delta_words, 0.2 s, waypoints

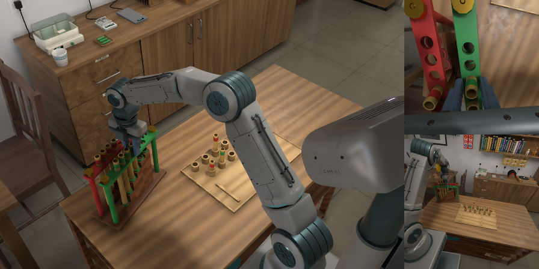R -222 882 855, 0 100 0, 88 0 -47, 27. Base. Camera 1119, 0 69 72, 100 0 0

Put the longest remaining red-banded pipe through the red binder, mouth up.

R up 7 B500500500
